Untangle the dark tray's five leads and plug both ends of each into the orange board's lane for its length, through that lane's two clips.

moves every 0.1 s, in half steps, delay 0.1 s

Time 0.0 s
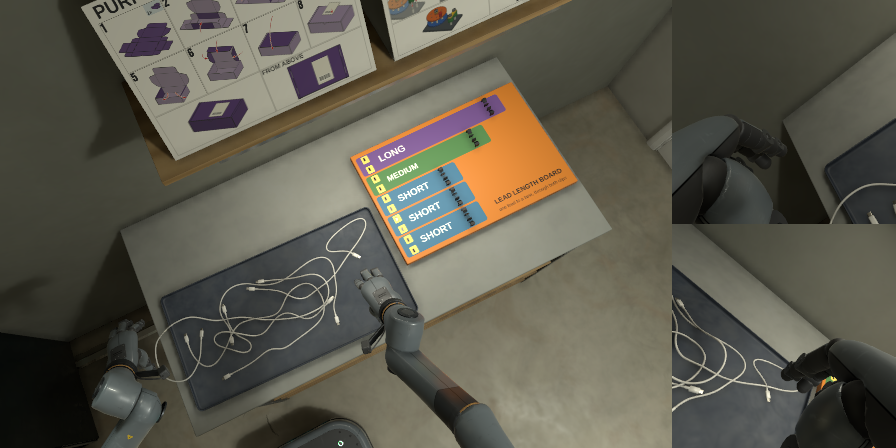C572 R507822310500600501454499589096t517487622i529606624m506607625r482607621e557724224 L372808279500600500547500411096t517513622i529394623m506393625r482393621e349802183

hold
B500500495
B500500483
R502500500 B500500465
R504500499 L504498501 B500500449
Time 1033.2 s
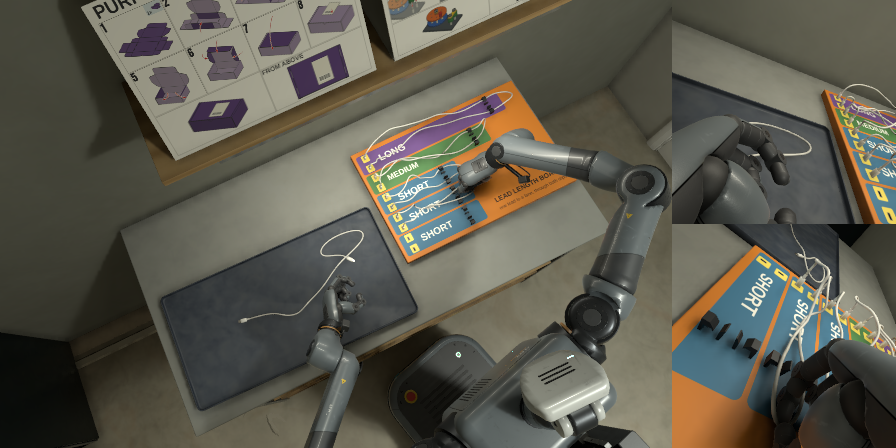C572 R580867401504600503404505472000t517536609i524550610m506545564r486543556e647765358 L496852321572553545562481424010t517472607i526436609m506456575r487460567e470801193

hold
Rt501506497i500497496m500499502r500499502
Rt500500498i500505498m500500506r500497506
Rt500495499i501510499m500499510r500499507
Rt500493500i501510500r500500507
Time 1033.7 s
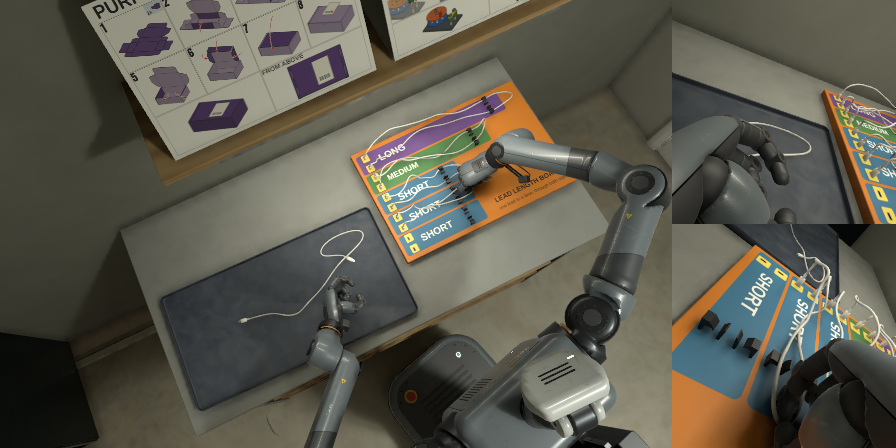C572 R580867401504600503404505472000t517537608i524552609m506544566r487541558e647765358 L496852321572553545562481424010t517472607i526436609m506456575r487460567e470801193

Rm500500505r500500506
Rm500500502
Rt500499500r500499502
Rm500500501
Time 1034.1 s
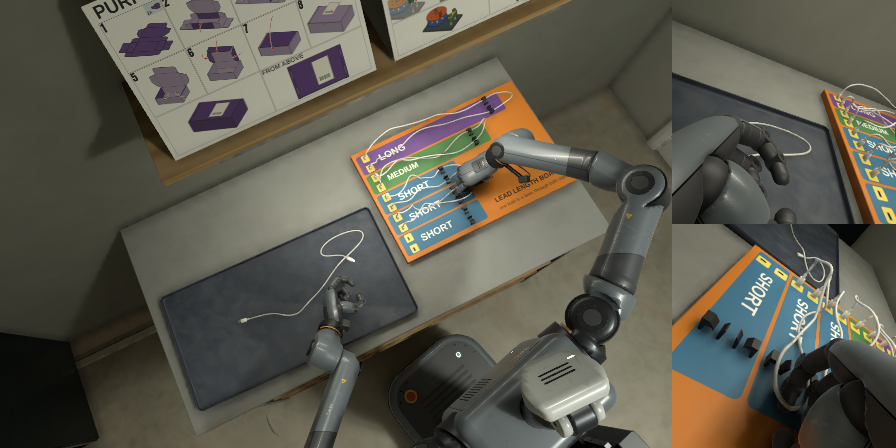C572 R580867401504600503404505472006t517531608i525562609m506544574r487541566e647765358 L496852321572553545562481424010t517472607i526436609m506456575r487460567e470801193

Rt500501500
Rt500501500
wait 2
R500482500
R500464500
R502456499
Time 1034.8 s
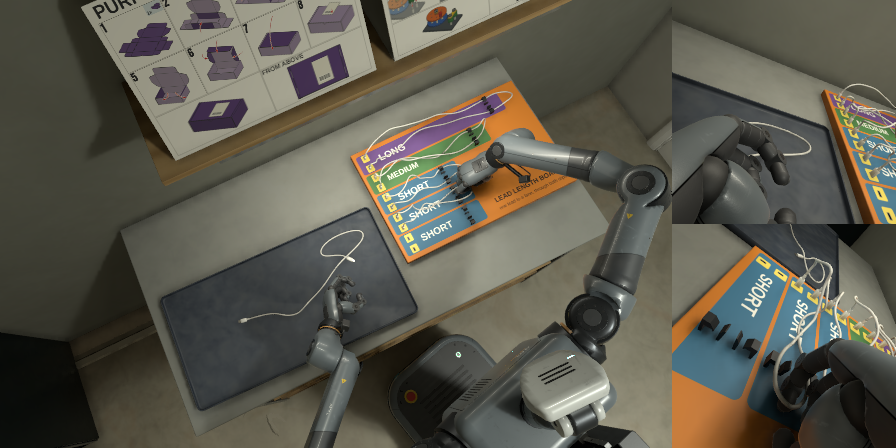C572 R580866401504600502404505472005t517531608i525562609m506544575r487540567e648765357 L496852321572553545562481424010t517472607i526436609m506456575r487460567e470801193

R502458499500502500500t500499500e513478489
R502468499500514500500
R500478498502526499500
R502482499502538499500
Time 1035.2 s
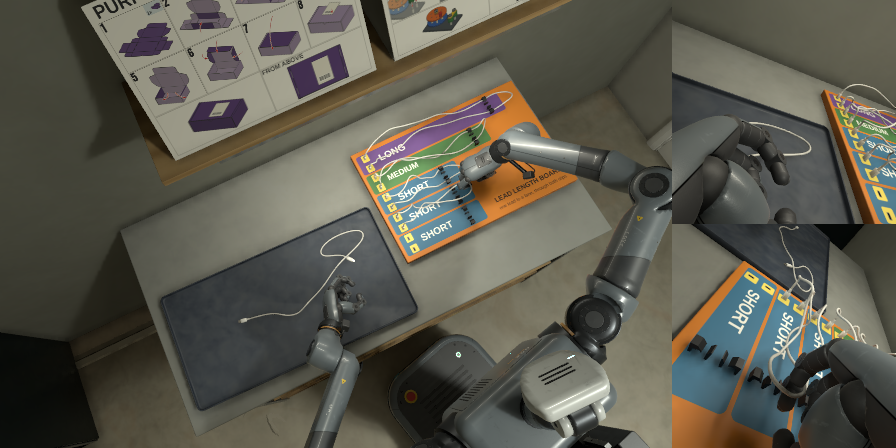C572 R580858401504600503403505474006t517531608i525562609m506544575r487540567e651760355 L496852321572553545562481424010t517472607i526436609m506456575r487460567e470800193

R502482499504548501500
R503482497504552501500
R503480495504552501500
R503480497504552501500
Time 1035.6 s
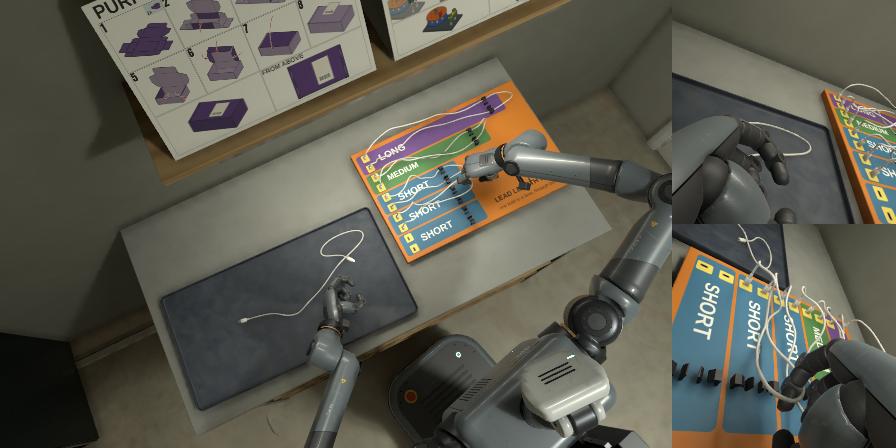C572 R581853400506600503401505510006t517530608i525562609m506544575r487540567e658757349 L496852321572553545562481424010t517472607i526436609m506456575r487460567e470800193

R501480496504552501500
R499480496504552501500
R501480496504552501500
R502480499504554501500
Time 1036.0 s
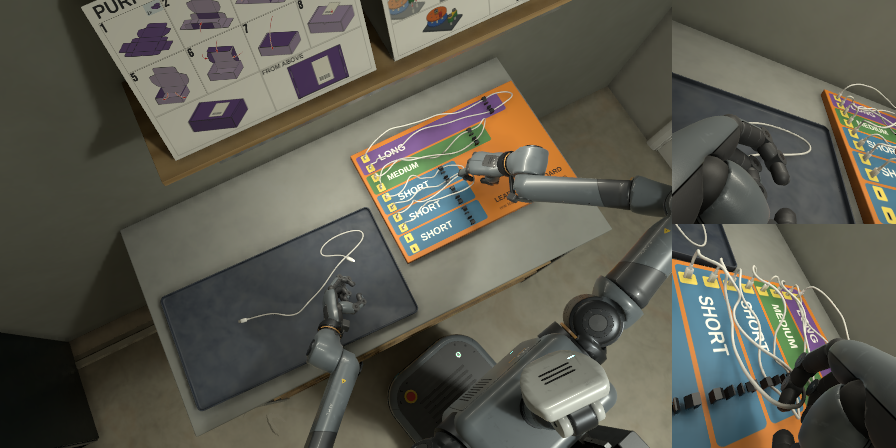C572 R581850399507600503410505543006t517530608i525562609m506544575r487540567e665757343 L496852321572553545562481424010t517472607i526436609m506456575r487460567e470800193

R502478499504554501500
R502478499506552501500
R500480498506552501500
R503482497504552501500i500501500
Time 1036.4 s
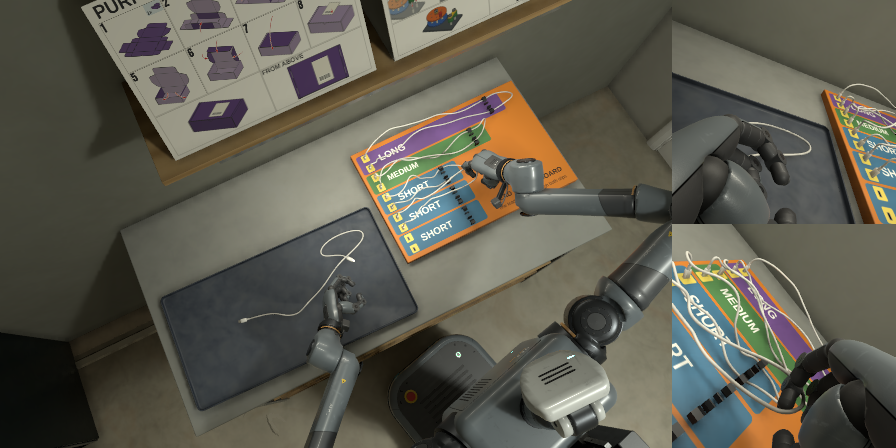C572 R582845399508600503437502578006t517530608i525562609m506544575r487540567e667757341 L496852321572553545562481424010t517472607i526436609m506456575r487460567e470800193

R502482499502548499500
R500486498502538499500
R500490498502528500500
R500494498500516500500
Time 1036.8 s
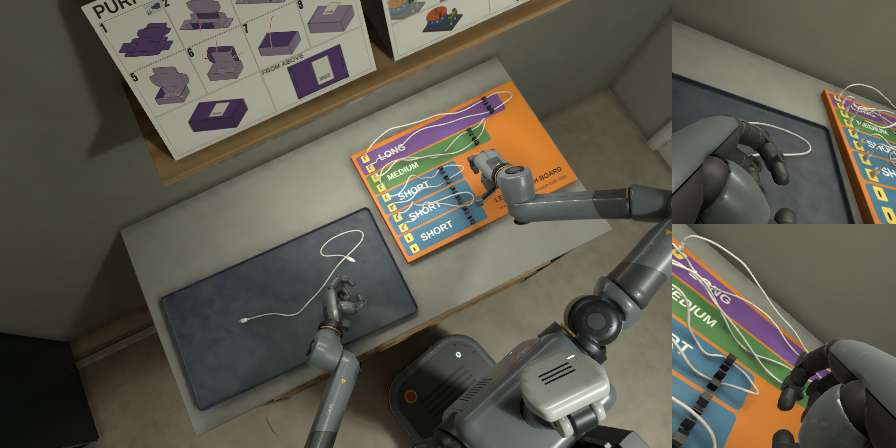C572 R582841398509600503468500595007t517530607i525563609m506544575r487540567e665757344 L496852321572553545562481424010t517472607i526436609m506456575r487460567e470801193

hold
hold
hold
R498508500500506508500
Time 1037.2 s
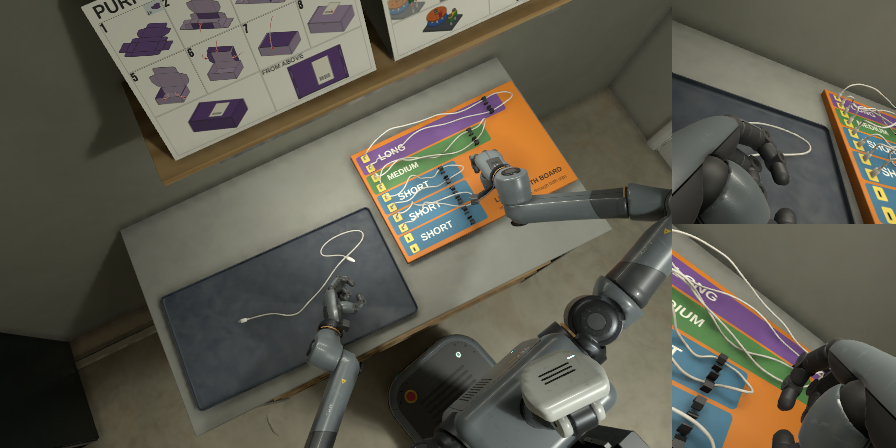C572 R582840398509600502475500597007t517530607i525563609m506544575r487540567e664757344 L496852321572553545562481424010t517472607i526436609m506456575r487460567e470801193

R495518497498514518500
R493528496495522528500
R489532495495526532500i500499500
R487536493495524530500
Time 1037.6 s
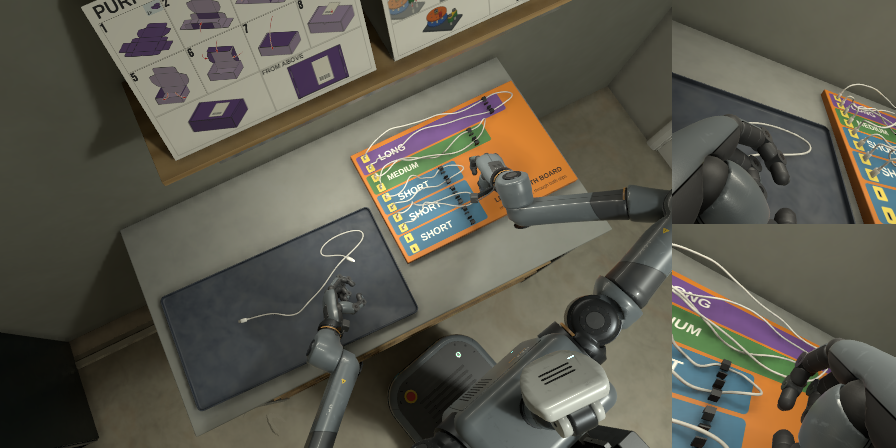C572 R580845397494600500487499599007t517530607i525563609m506544575r487540567e665758344 L496852321572553545562481424010t517472607i526436609m506456575r487460567e470801193

R487536493496518524500
R487536495499510512500
R489532495
R493520496
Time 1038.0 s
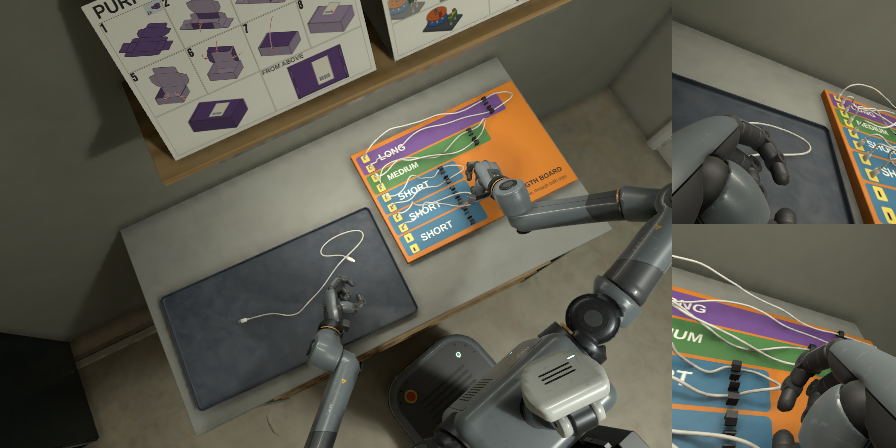C572 R577853396480598500498500600006t517530607i525562609m506544575r487540567e663760347 L496852321572553545562481424010t517472607i526436609m506456575r487460567e470801193

hold
hold
hold
R496514499
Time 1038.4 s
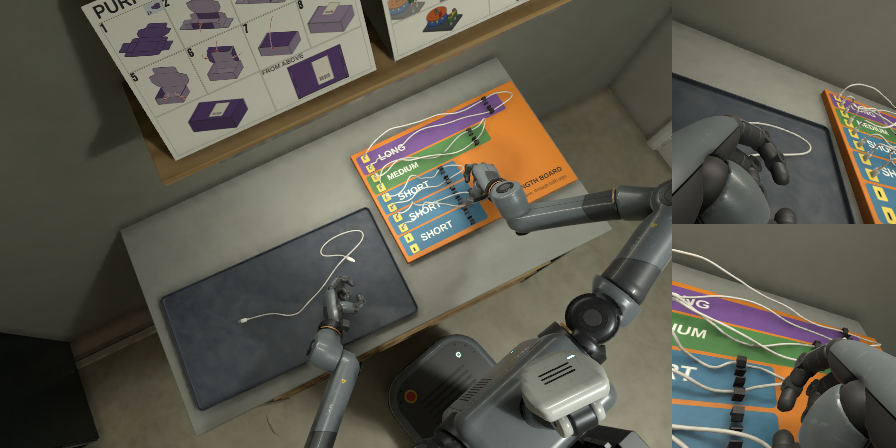C572 R577854396480598500498500600006t517530607i525562609m506544575r487540567e661761348 L496852321572553545562481424010t517472607i526436609m506456575r487460567e470801193

R492530500
R492532500
R494526499
R496522499
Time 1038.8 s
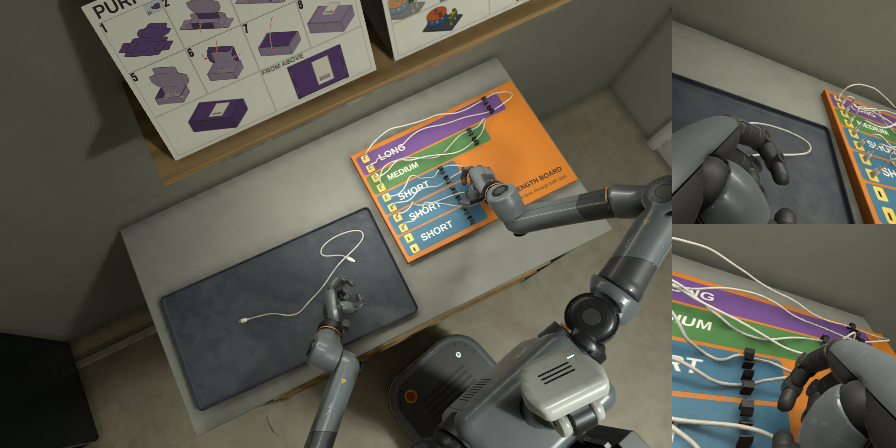C572 R575859396480598500498500600006t517530607i525562609m506544575r487540567e659763350 L496852321572553545562481424010t517472607i526436609m506456575r487460567e470801193

R496520499
hold
R498504500
hold
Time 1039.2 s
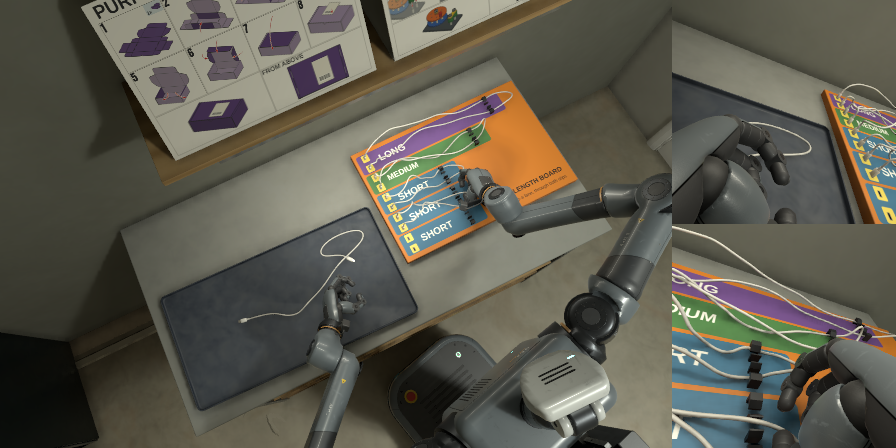C572 R574863396480598500498500600006t517530607i525562609m506544575r487540567e657765352 L496852321572553545562481424010t517472607i526436609m506456575r487460567e470801193

hold
R502498499
R502496499t500502500i500497500
Rt500504500i500495500
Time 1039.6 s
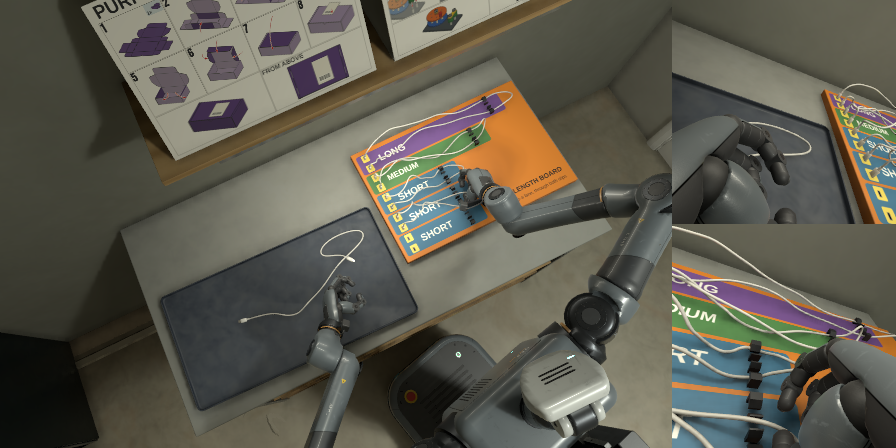C572 R575863395480598500498500600006t517530607i525562609m506544575r487540567e657765352 L496852321572553545562481424010t517472607i526436609m506456575r487460567e470801193

Rt500504500
Rt500504500i500495500
Rt500503500i500495500
Rt500503500i500495500
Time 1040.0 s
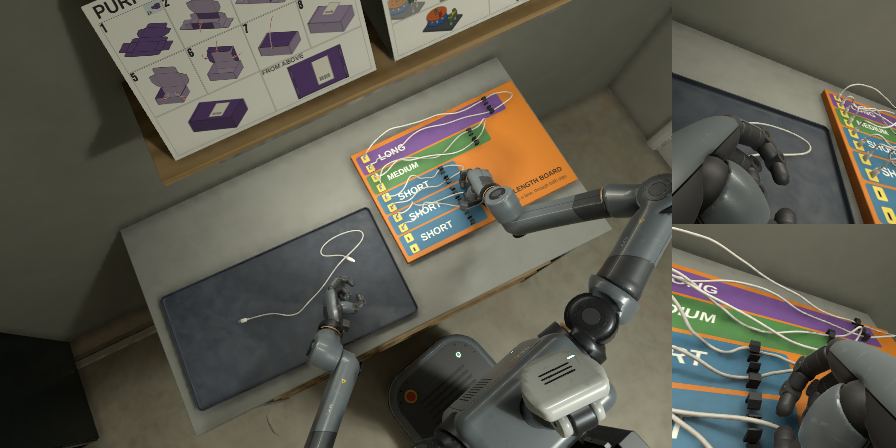C572 R575863395480598500498500600000t517535608i525556609m506544575r487540567e657765352 L496852321572553545562481424010t517472607i526436609m506456575r487460567e470801193

Rt500503500i500495500
Rt500504500i500495499
Rt500504500i500495499
Rt500504500i500496499
